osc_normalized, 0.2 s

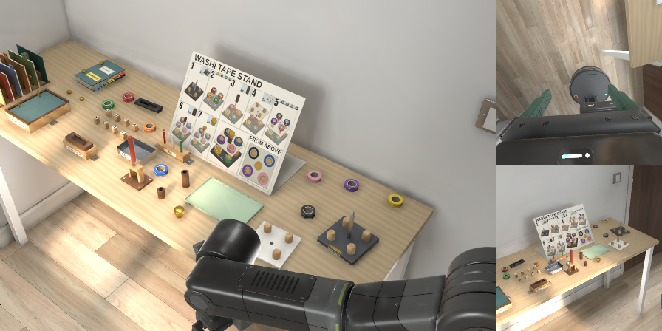R 424 110 274, 0 0 -100, 0 -100 0, 110. Base. Camera 2 430 1126, 58 -48 -66, -64 -77 1

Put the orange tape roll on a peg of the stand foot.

[0.000, -0.003, 0.000, 0.000, 0.000, 0.000, -1.00, 0.160, 0.188, -0.082]
